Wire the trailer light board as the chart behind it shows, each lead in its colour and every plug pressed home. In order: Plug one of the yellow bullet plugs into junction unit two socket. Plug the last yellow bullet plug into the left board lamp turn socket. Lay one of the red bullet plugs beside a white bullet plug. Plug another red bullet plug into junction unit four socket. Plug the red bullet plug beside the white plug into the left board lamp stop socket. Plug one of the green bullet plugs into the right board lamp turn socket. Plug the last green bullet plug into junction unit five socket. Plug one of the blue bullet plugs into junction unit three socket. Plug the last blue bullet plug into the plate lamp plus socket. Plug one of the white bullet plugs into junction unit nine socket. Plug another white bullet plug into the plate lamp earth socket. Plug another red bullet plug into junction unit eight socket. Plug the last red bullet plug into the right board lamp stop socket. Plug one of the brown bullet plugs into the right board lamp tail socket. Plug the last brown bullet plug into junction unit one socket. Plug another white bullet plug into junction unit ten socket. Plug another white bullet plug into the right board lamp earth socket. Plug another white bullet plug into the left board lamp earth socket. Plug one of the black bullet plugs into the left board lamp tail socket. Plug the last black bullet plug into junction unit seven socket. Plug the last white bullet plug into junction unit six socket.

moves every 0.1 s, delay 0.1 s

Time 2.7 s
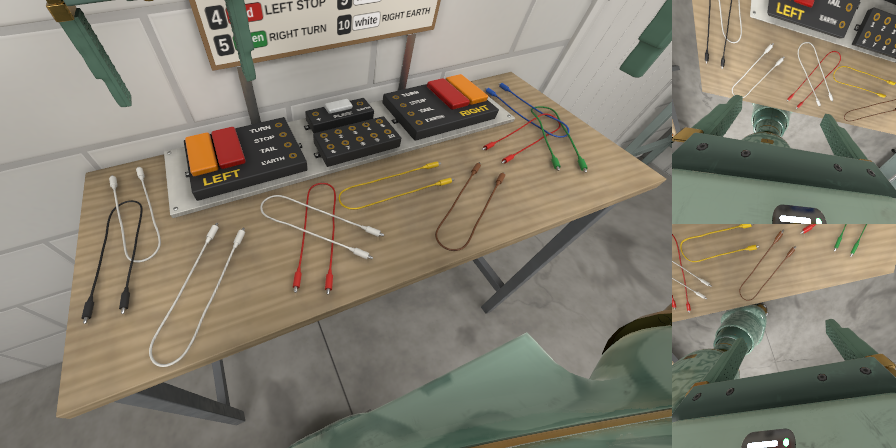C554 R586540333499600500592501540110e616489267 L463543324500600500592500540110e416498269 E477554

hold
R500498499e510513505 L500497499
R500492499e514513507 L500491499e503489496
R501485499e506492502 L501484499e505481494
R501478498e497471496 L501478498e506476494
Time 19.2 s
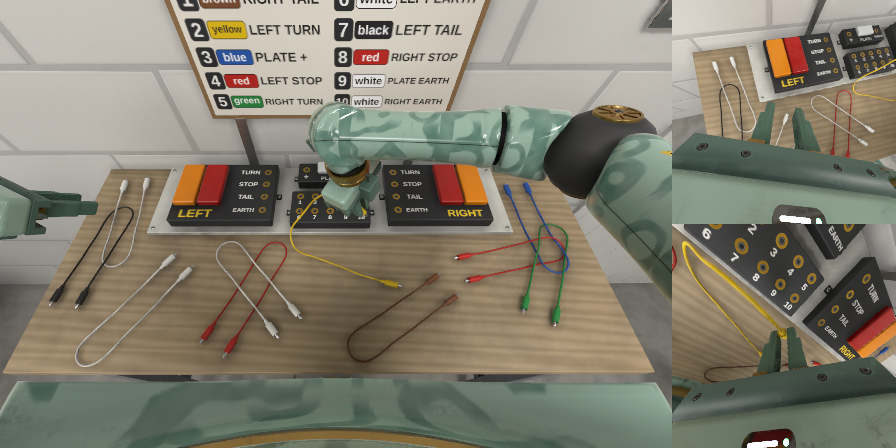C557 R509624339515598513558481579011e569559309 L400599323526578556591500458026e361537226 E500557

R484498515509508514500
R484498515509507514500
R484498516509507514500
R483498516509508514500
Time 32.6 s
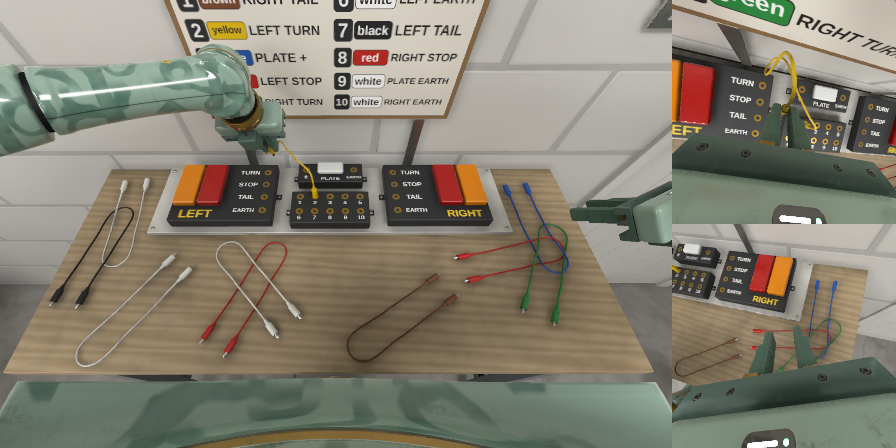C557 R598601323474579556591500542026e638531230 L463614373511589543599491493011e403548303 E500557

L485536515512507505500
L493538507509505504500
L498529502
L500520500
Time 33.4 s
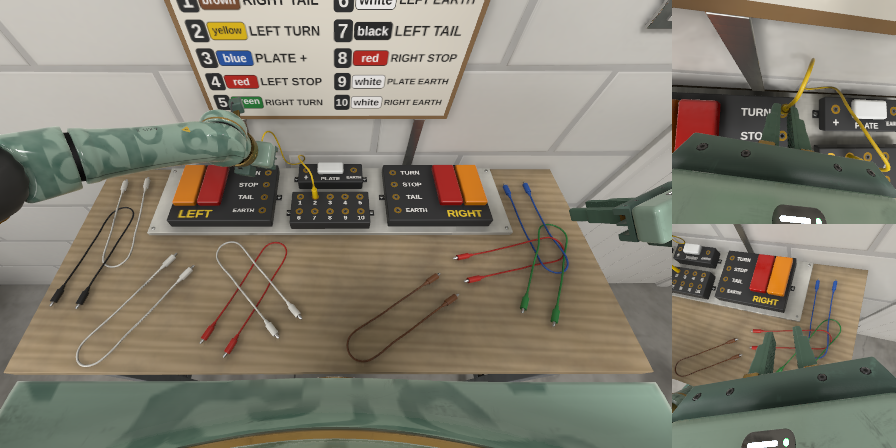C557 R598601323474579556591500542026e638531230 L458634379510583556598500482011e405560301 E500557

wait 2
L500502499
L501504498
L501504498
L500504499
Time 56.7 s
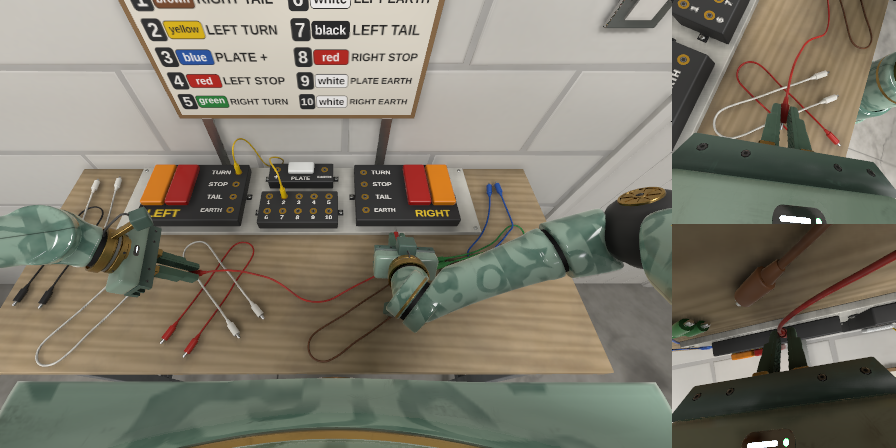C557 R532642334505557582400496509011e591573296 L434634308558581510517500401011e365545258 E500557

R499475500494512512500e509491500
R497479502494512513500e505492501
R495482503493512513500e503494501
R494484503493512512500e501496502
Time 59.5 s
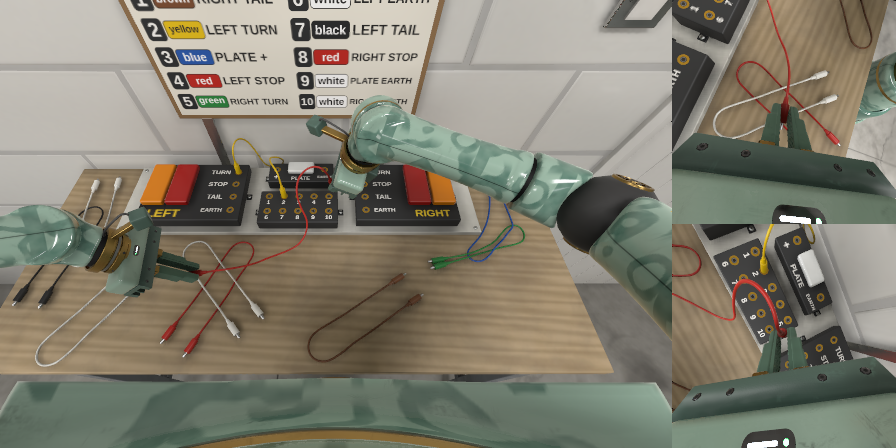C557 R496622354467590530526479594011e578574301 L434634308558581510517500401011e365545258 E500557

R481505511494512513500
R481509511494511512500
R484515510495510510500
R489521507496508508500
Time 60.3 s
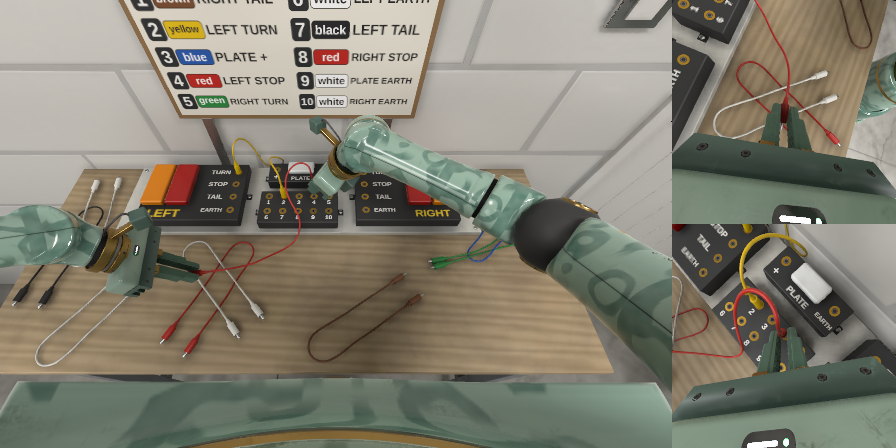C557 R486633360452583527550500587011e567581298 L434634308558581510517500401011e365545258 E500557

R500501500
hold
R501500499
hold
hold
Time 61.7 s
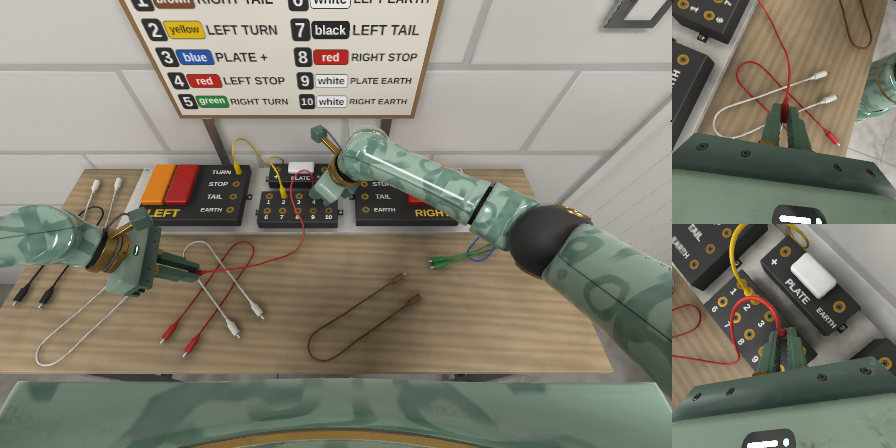C557 R486638360452583528550500587011e566583297 L434634308558581510517500401011e365545259 E500557

R501515499
hold
hold
R502506499
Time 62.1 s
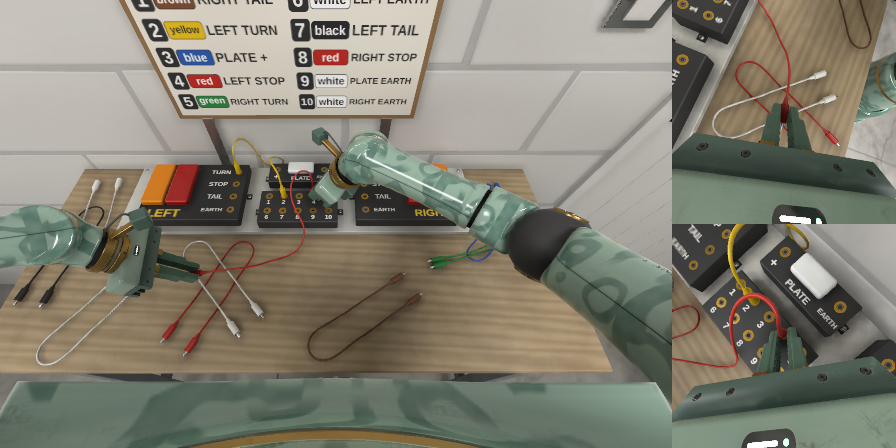C557 R486639361450582529550500586011e566584297 L434634308558581510517500401011e365545259 E500557

R502500499
R501498499
hold
hold
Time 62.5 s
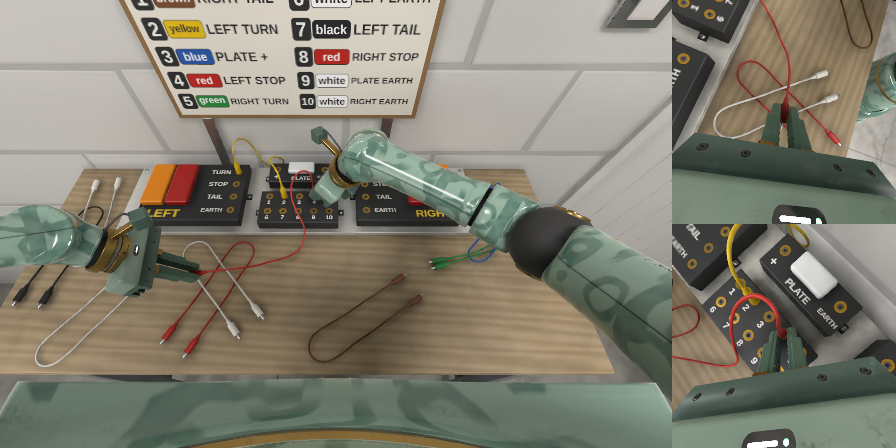C558 R486638360452583527550500587011e566583297 L434634308558581510517500401011e365545258 E500557

hold
R501498499500500500515
hold
hold
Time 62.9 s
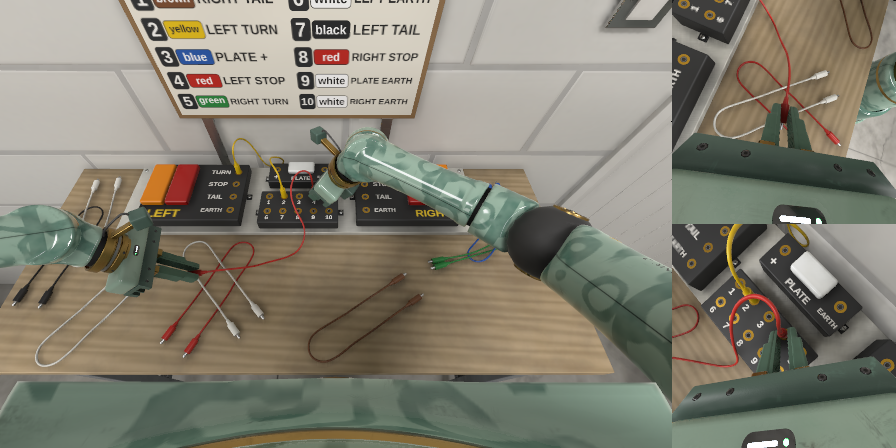C558 R486638360452583528550500587025e566583297 L434634308558581510517500401011e365545258 E500557

hold
hold
hold
hold
R506487496 L509501499500498500500
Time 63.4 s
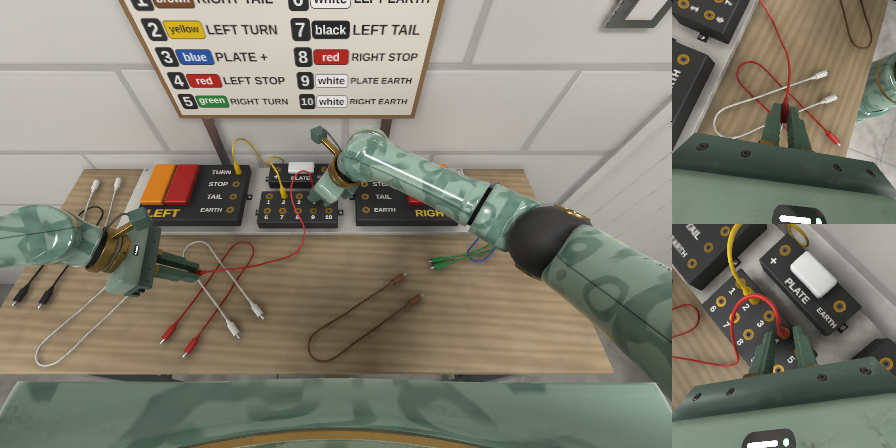C557 R486638360452583528550500587026e566583297 L434634308558581510517500401011e365545258 E500557

R512473493 L520502498500495500500
R520463490500501500500e531487503 L529503497500491501500
R526458487500503500500 L534503497500488501500e507510514
R532461485500504500500 L536503497500486500500e507520509
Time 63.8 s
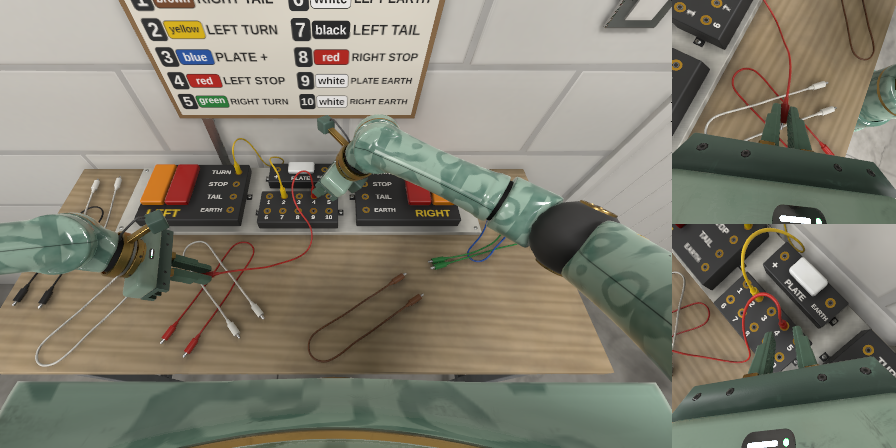C557 R492626357453583529551500586026e579579298 L443635307556581515526500404011e367547264 E500557

R536466485500505501500 L535504497501484500500e509528506
R541474484500506501500 L535503498501483500500e511531506
R547480484500507501500 L536503499501482500500
R550487484500508501500 L535504499501483500500
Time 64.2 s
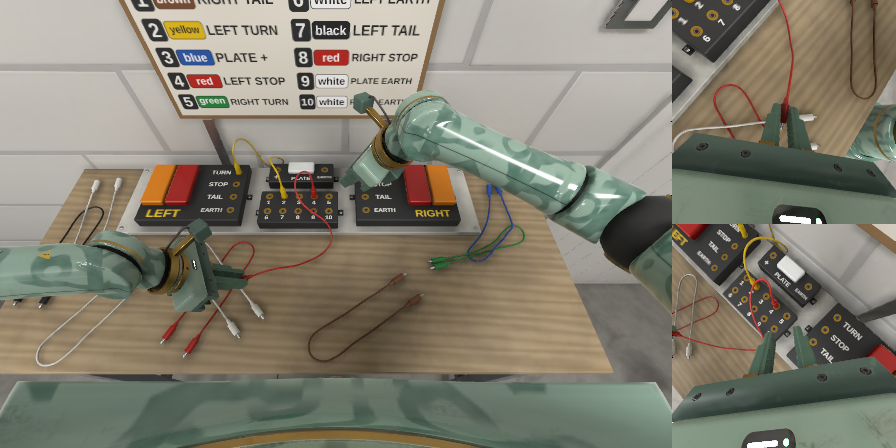C557 R507613351454583533557499582026e593575294 L458637306552581526545499411011e371557266 E500557

R551491484500509501500 L534506499501483500500
R552493484501510501500 L531511498501485500500
R553494483501510501500 L526518498501488500500
R552494483501509501500 L516521498500493500500
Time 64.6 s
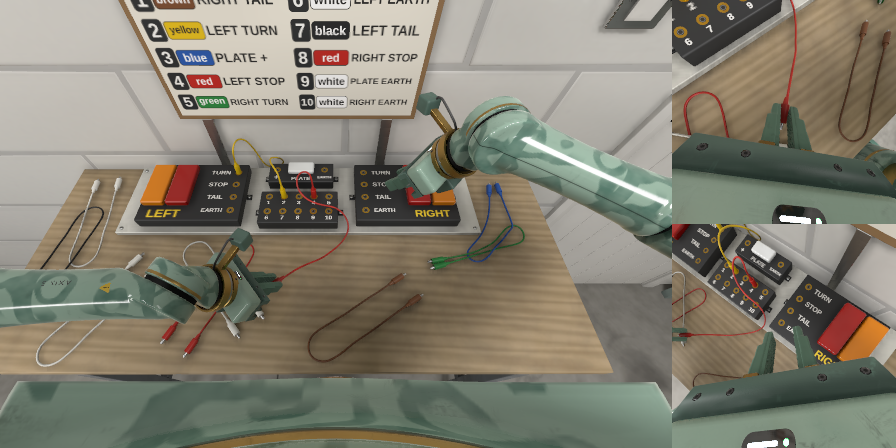C557 R532609343459581541569499572026e616569278 L474641305544581539567500426011e383577271 E500557

R551494484500510501500 L506521499500497500500
R552494484500510501500 L501517499500499500500
R552493484501510501500 L500512499
R552493483501509500500 L500506499
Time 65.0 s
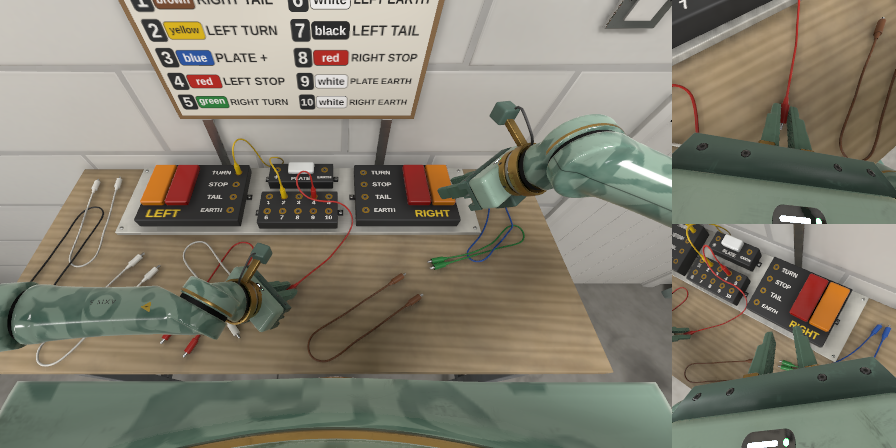C557 R555606337464580547579500561026e631558260 L478650305542581541570500429011e387582270 E500557

R552494483501509500500
R552494484500509501500
R551495484500507501500
R551494484501507501500
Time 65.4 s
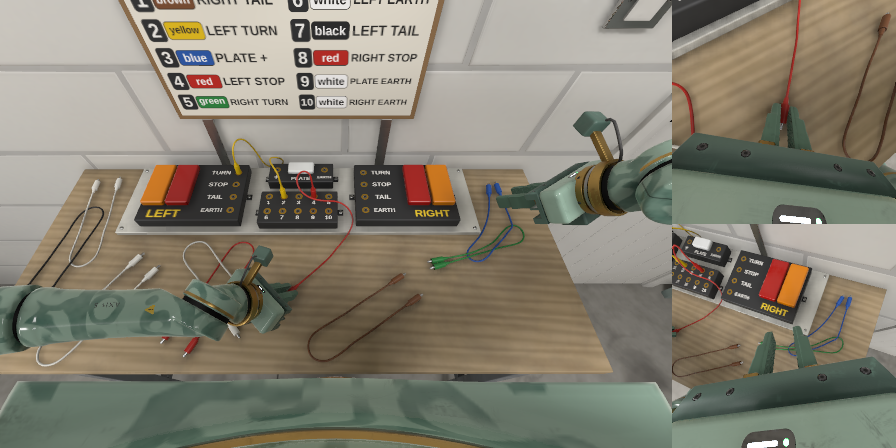C557 R578603330470579553587500550026e638540243 L478650305542581541570500429011e387582270 E500557

R548494484501506500500
R537496488500504500500
R526497492
R514498496500501500500
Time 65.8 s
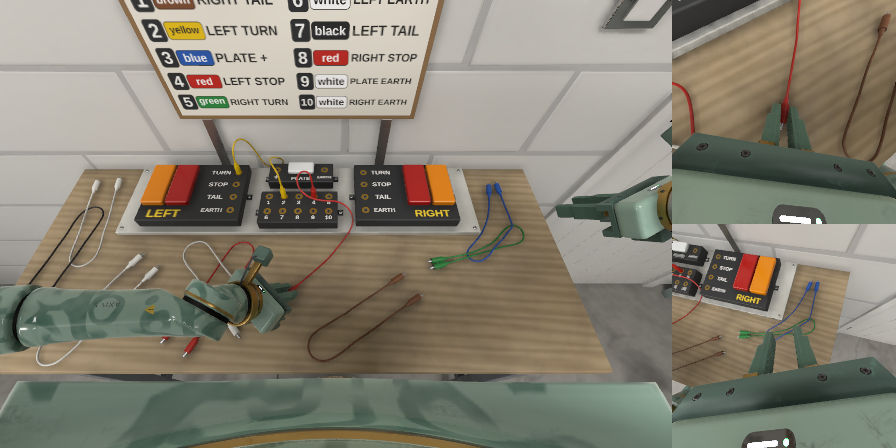C557 R596601324474579556590500543026e638526233 L478650305542581542570500429011e387582270 E500557

R504499498500501500500
hold
hold
hold
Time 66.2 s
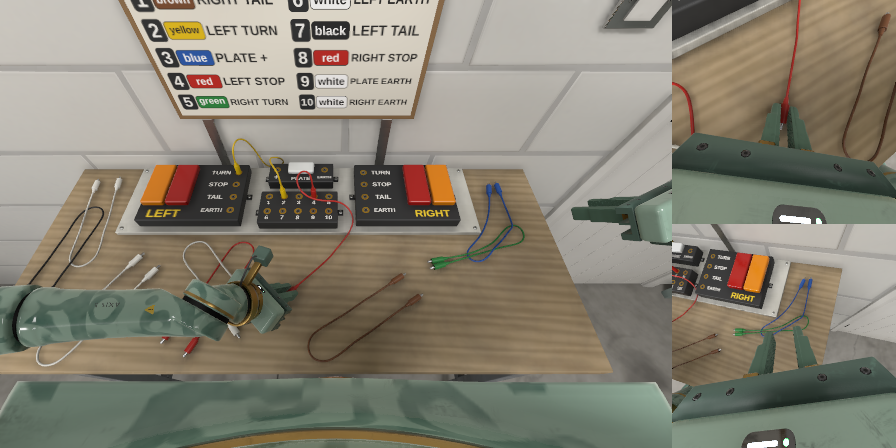C557 R599601323474579556591500542026e637525232 L478650305542581541570500429011e387582270 E500557

hold
L499501500500500500515
hold
R500500500
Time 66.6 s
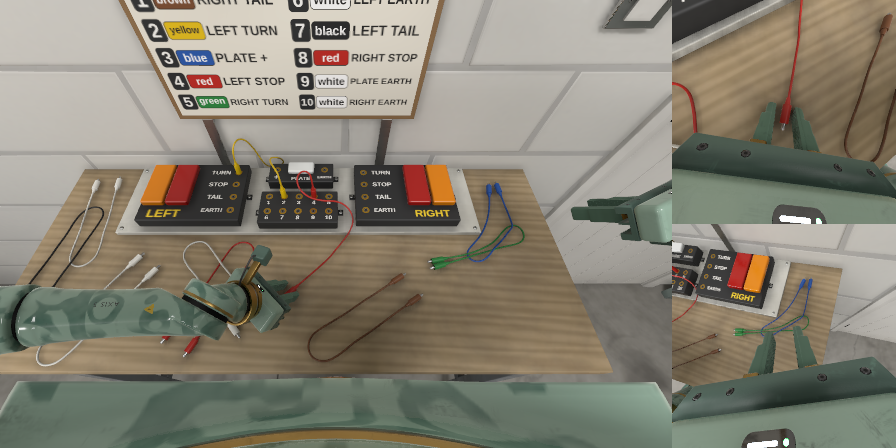C557 R599601323474579556591500542026e638525232 L477650305542581542570500429026e386582270 E500557

hold
hold
hold
hold
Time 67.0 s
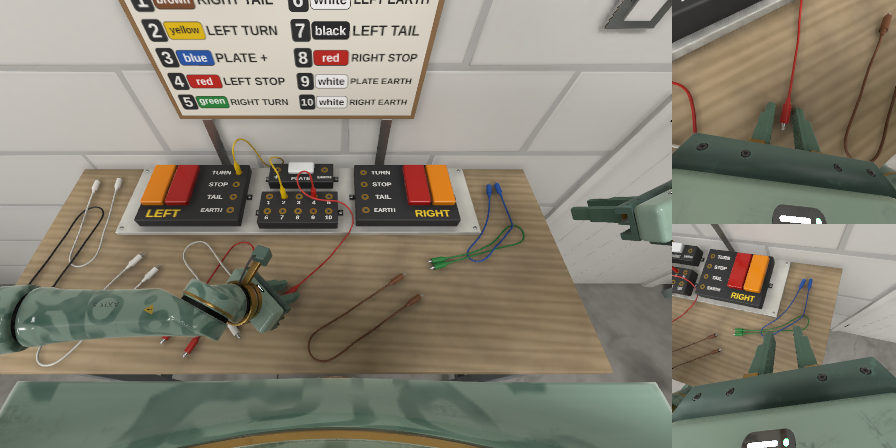C557 R599601323474579556591500542026e638525232 L477650305542581542570500429026e386582270 E500557

hold
hold
hold
hold
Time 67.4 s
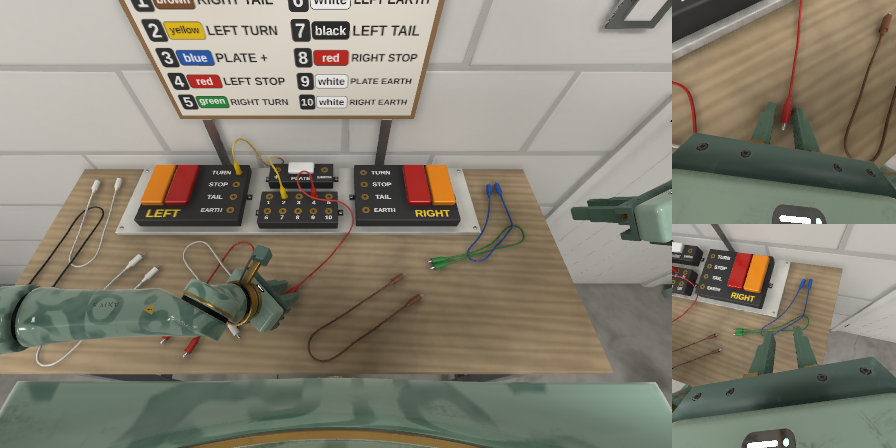C557 R599601323474579556591500542026e638525232 L477650305542581542570500429026e386582270 E500557

hold
hold
hold
hold
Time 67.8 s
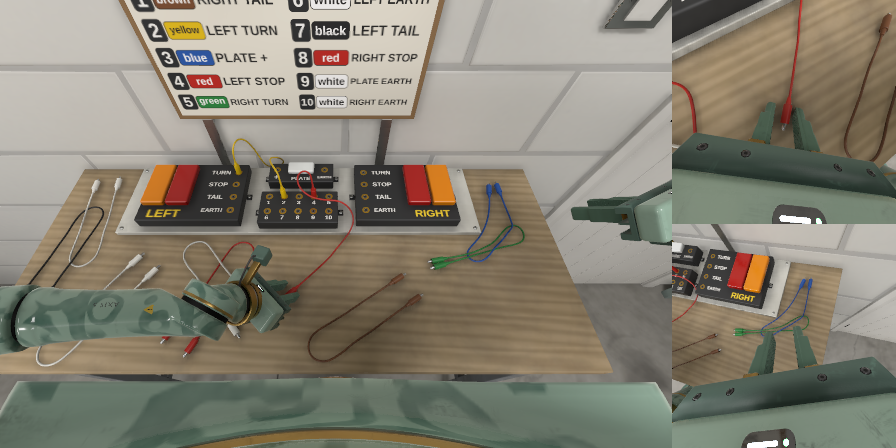C557 R599601323474579556591500542026e638525232 L477650305542581542570500429026e386582270 E500557

hold
hold
hold
L501489499
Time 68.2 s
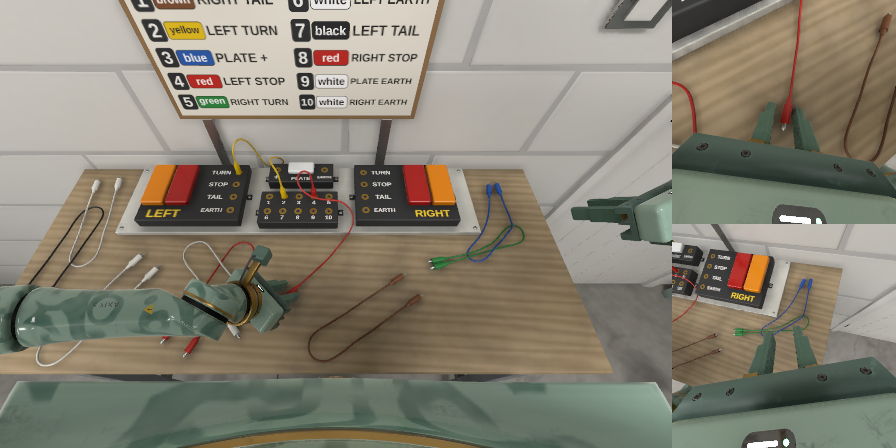C557 R599601323474579556591500542026e638525232 L477650305542581542570500429026e386582270 E500557

L502476499
L504468502498500502500e500488514
L506468504495500504500e506487523
L506478503492500508500e513490527
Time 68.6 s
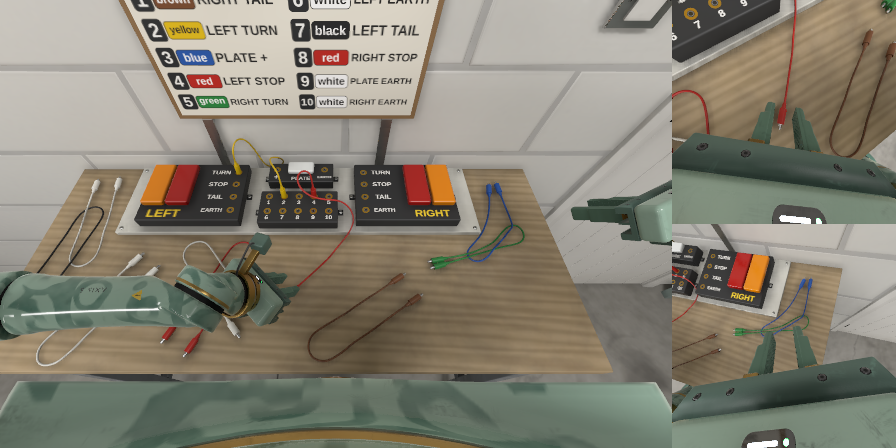C557 R599601323474579556591500542026e638525232 L479638306539584539570500429026e386577275 E500557

L503490501489500512500
L502495500487500513500
L501496500487500513500
L501497500487500513500
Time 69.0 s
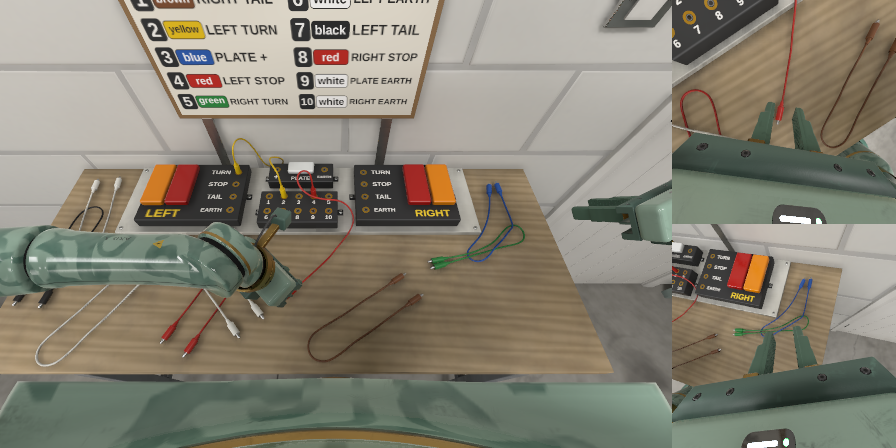C557 R599601323474579556591500542026e637525232 L479635306522595522570500429026e395574287 E500557

L501497499487500513500
L501497499487500513500
L501497499487500513500
L501497499487500513500
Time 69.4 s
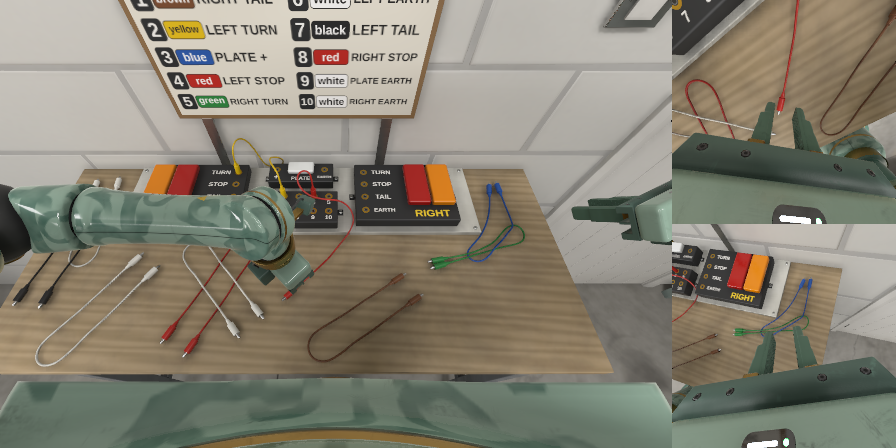C557 R599601323474579556591500542026e637525232 L480634306503600503570500429026e406569298 E500557

L501497499487500513500
L501498498487500513500
L501498499487500512500
L501498499487500512500
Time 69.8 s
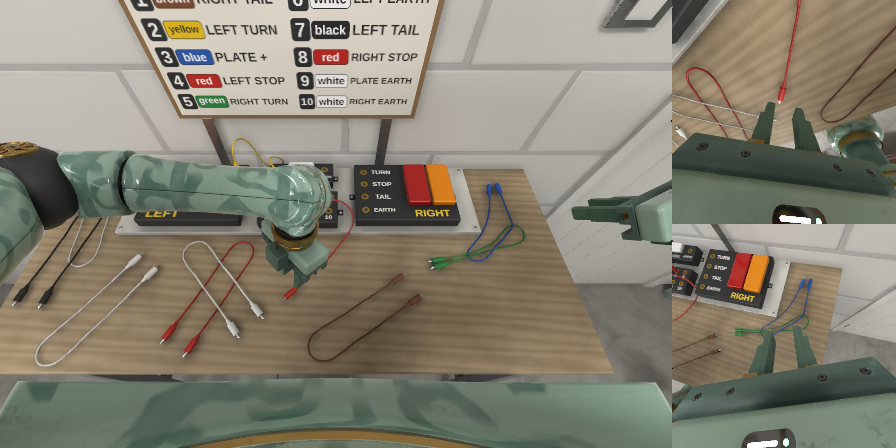C557 R599601323474579556591500542026e637525232 L480633305483597484570500429026e419564305 E500557

L501499499487500513500
L501500499488500513500
L501501499488500513500
L500502498487500513500
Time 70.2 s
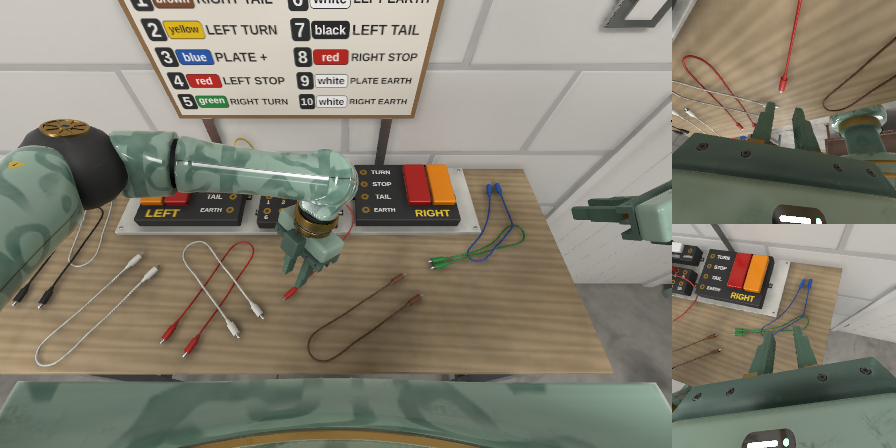C557 R599601323474579556591500542026e637525232 L480633305466589468570501428026e429561308 E500557

L499502498487500512500
L499502498488500512500
L499503498488500513500
L499504498488500512500
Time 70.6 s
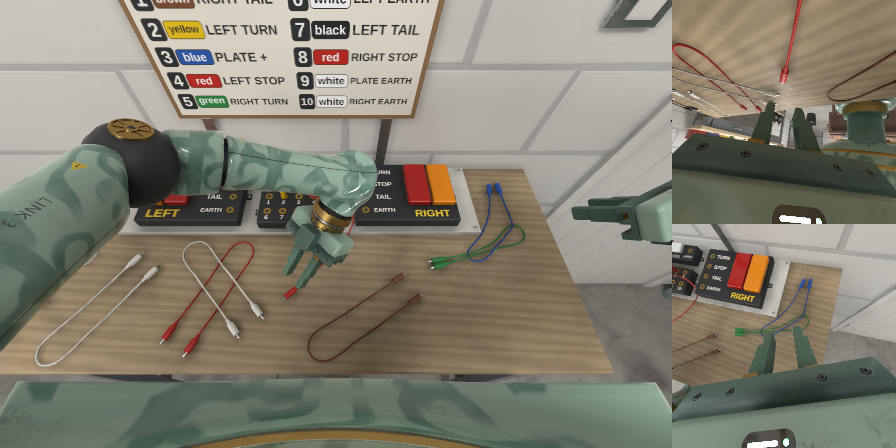C557 R599601323474579556591500542026e637525232 L480635305449570450570500428026e449562308 E500557

L499505498489500511500
L499508499493501507500
L500510500497501503500
L500508500
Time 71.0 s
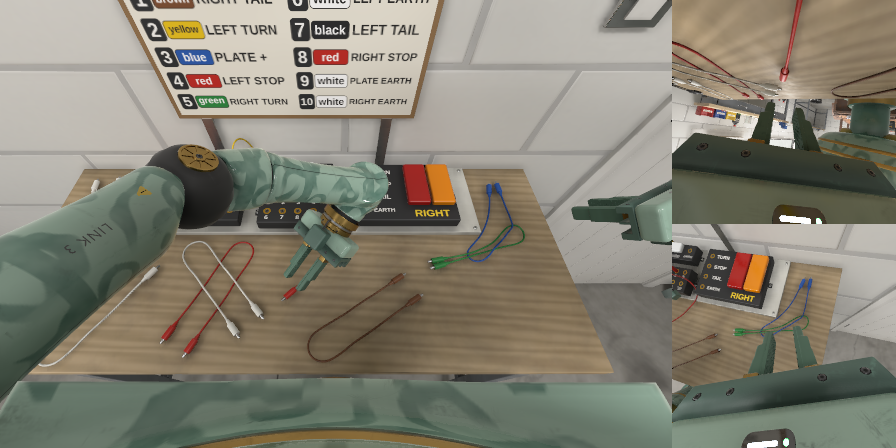C557 R599601323474579556591500542026e637525232 L480638304441557443569500428026e460567303 E500557

L500504500
hold
hold
hold
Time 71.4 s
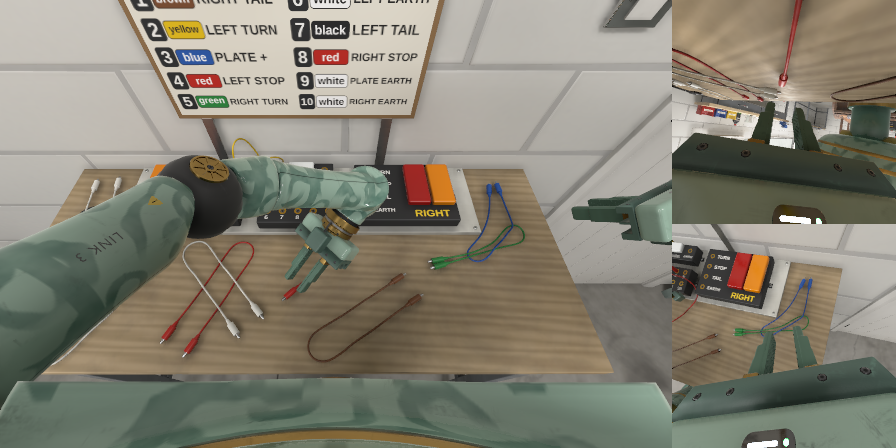C557 R599601323474579556591500542026e637525232 L480639304441557443569500428026e461568303 E500557

hold
hold
L499499499
hold
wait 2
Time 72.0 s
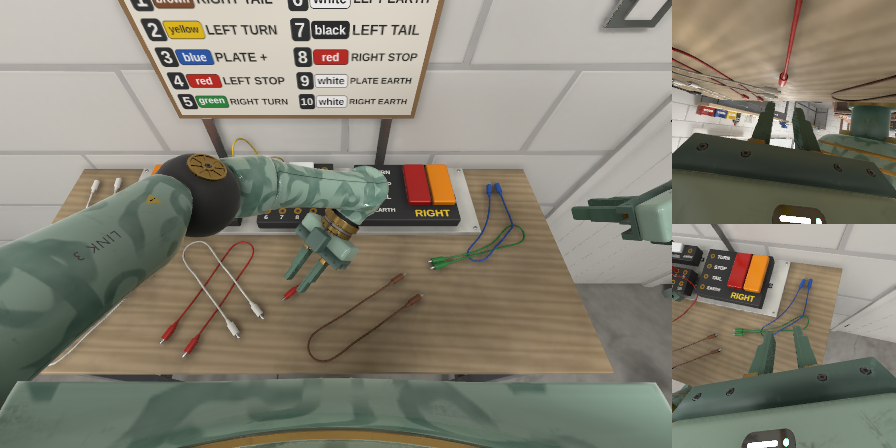C557 R599601323474579556591500542026e637525232 L480639304441557443569500428026e461567303 E500557

L493510499501499499500
L488520497502499498500
L490523497502499498500
L494521498502499499500
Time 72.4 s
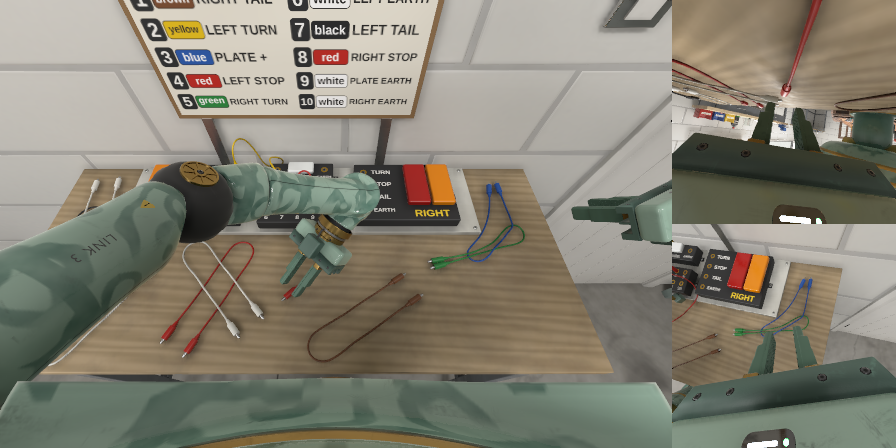C557 R599601323474579556591500542026e638525232 L476646304443560443570500429026e457572302 E500557

L497516499
L499511499
L500506500
hold
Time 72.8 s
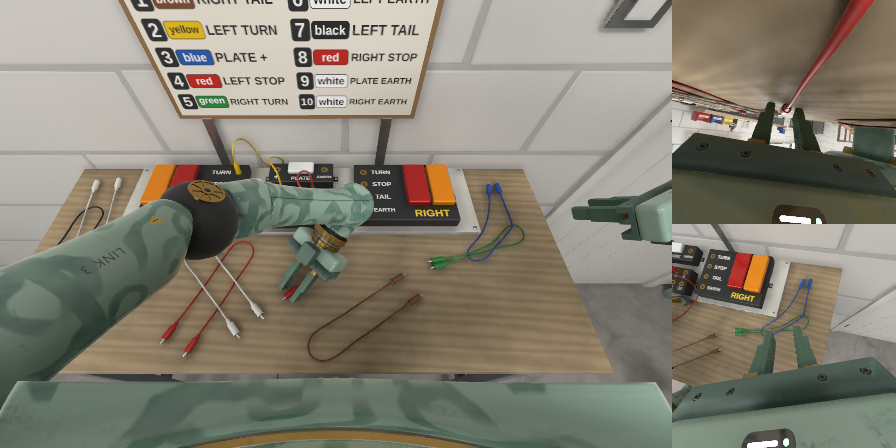C557 R599601323474579556591500542026e637525232 L475650304443560444571500429026e458575300 E500557

hold
L500503500501500499474
L500502500
hold
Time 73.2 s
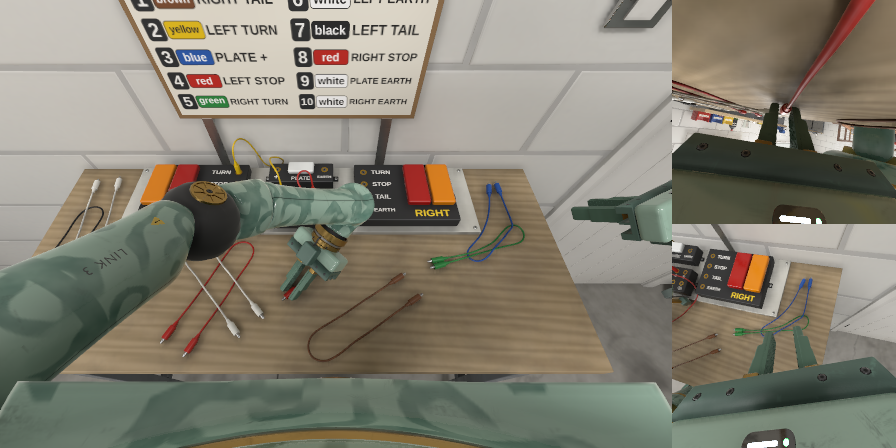C557 R599601323474579556591500542026e637525232 L475650304443560444571500429011e459575300 E500557

hold
hold
hold
L500488500
L500474500502500498500
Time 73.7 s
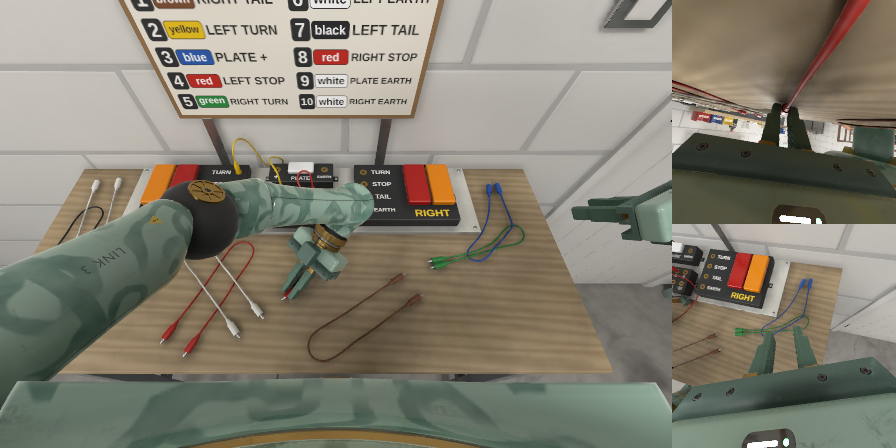C557 R599601323474579556591500542026e637525232 L476650303443560444571500429011e457573301 E500557

L500461502506498496500
L500454503510497493500e460461521
L497455508512496491500
L493460514513495491500
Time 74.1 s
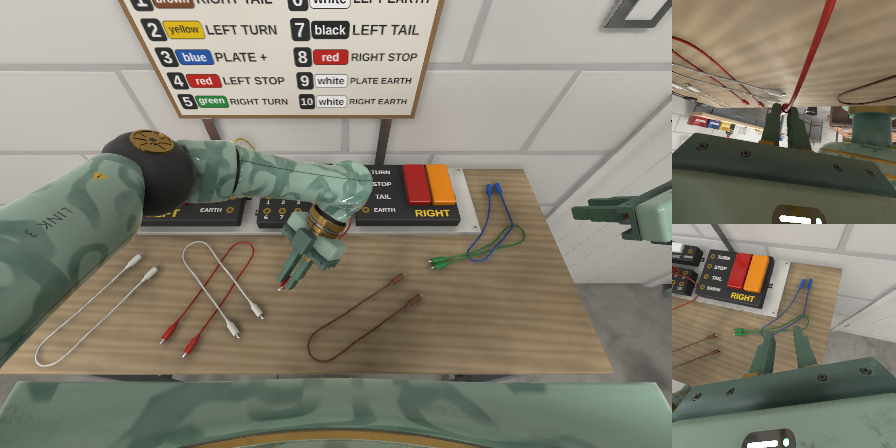C557 R599601323474579556591500542026e637525232 L476633305450571451572503431011e440558310 E500557

L489468521514495491500
L486476524514496491500
L483484527515496491500
L483490528515496491500
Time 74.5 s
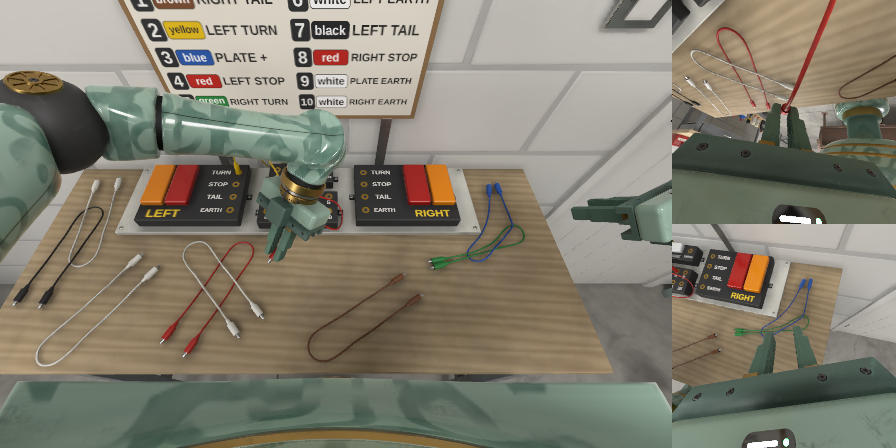C557 R599601323474579556591500542026e637525232 L470620314464587465578506437011e423548310 E500557

L482493529515496491500
L482496529515496491500e466506488
L483497528515496491500
L483497528515496491500
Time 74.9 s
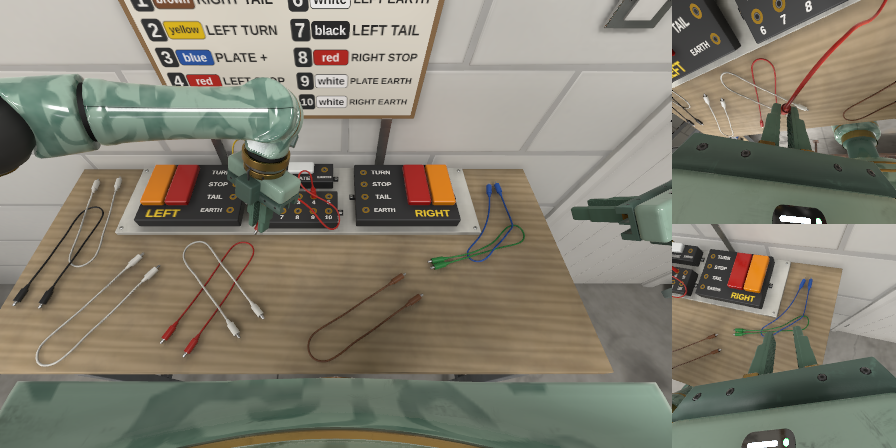C557 R599601323474579556591500542026e637525232 L463618327479597484583509444011e408549305 E500557

L483497529515496490500
L483497529515496490500
L483496530515496491500
L483495530515496491500
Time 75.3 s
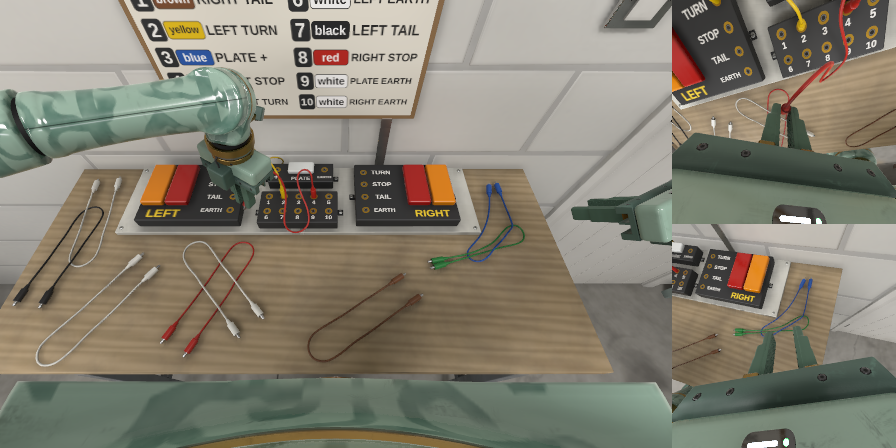C557 R599601323474579556591500542026e637525232 L456617340494600506587508451011e396552298 E500557

L482495530515496491500
L481496530515496491500
L481499532515496490500
L480504534515496490500
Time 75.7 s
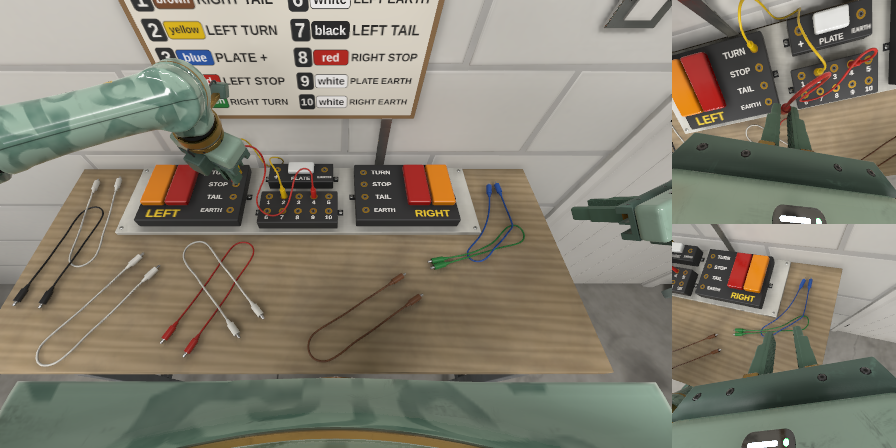C557 R599601323474579556591500542026e637525232 L448615354507596528591505458011e388555291 E500557

L480516532515496490500
L483528528515496491500
L490535518512497493500
L496537508509498495500
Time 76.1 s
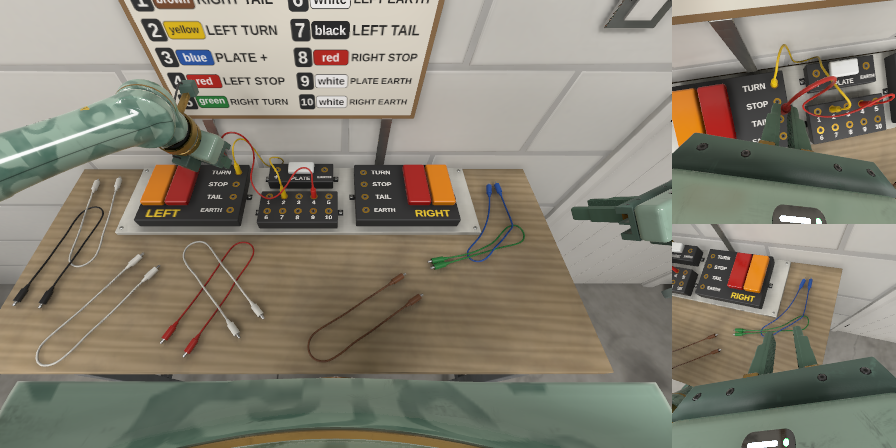C557 R599601323474579556591500542026e637525232 L440621367517587546593501464011e385561286 E500557

L500530502
L501520499
L501512499
L501505499
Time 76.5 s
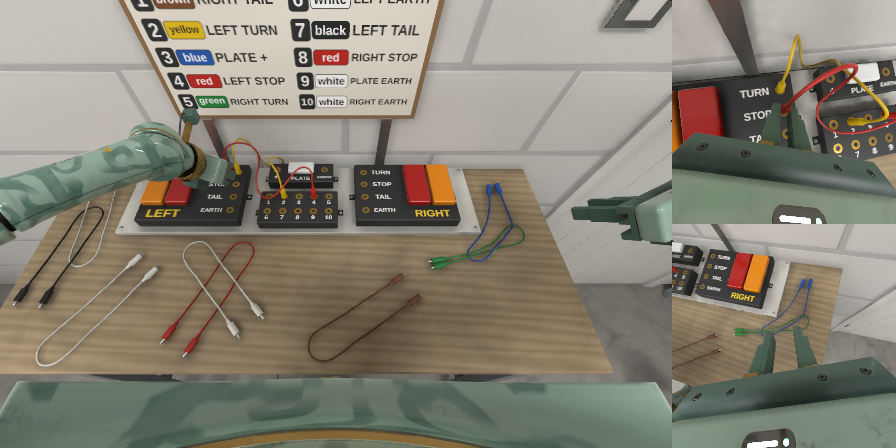C557 R599601323474579556591500542026e637525232 L439634369520582553594500465011e387569283 E500557

hold
hold
hold
hold
L501502500
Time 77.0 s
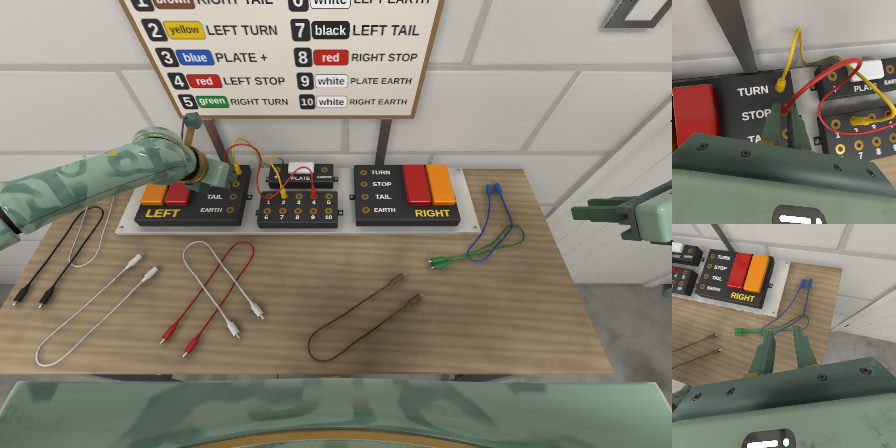C557 R599601323474579556591500542026e637525232 L439635369520583553594500465011e387569283 E500557

L503504500
L502504500
L501504500
L500506499
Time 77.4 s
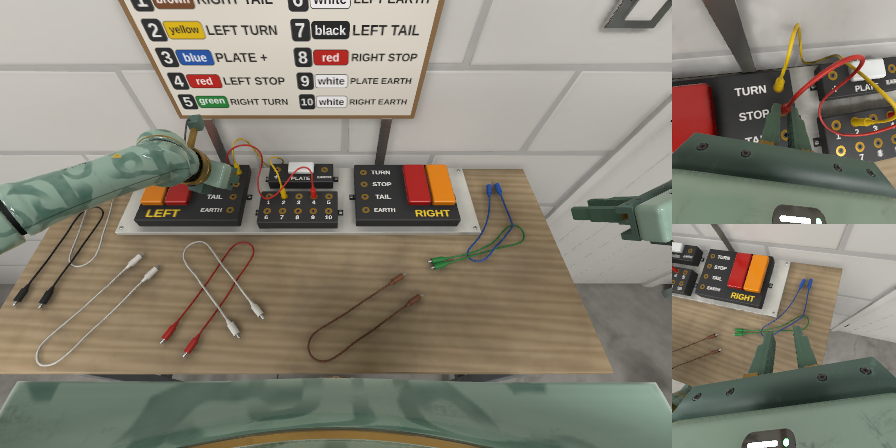C557 R599601323474579556591500542026e637525232 L440637369520583553594500465011e388570284 E500557

L500507499
L500509500
L500513500
L500516500
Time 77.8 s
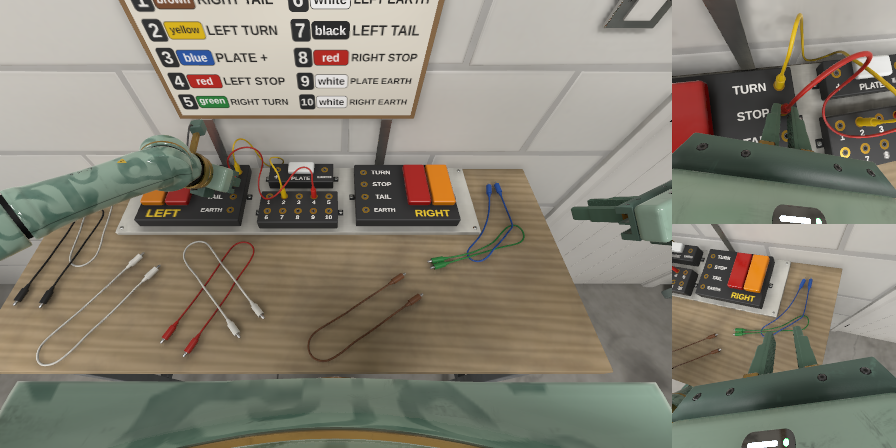C557 R599601323474579556591500542026e637525233 L440639370520582554594500465011e389571284 E500557

L500518500499500500500
L500515499
hold
hold
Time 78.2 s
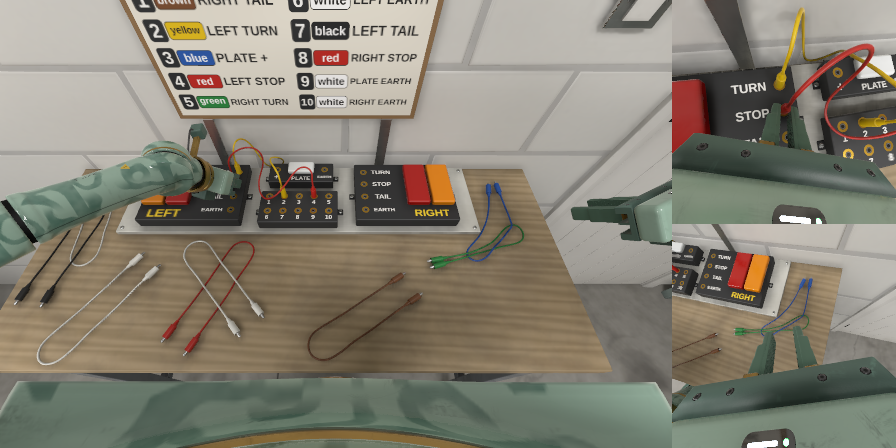C557 R599601324474578556591500542026e637526233 L440641370521581556594500466011e389572284 E500557

L500507499
L500500499
L500499499
hold
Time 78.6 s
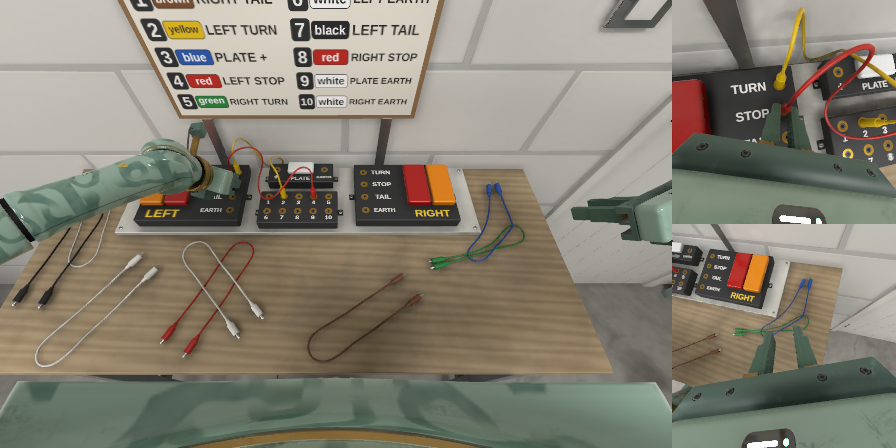C558 R599601323474579556591500542026e637525232 L440640369520582553594500465011e389572283 E500557

hold
hold
L500499499500500500515
hold
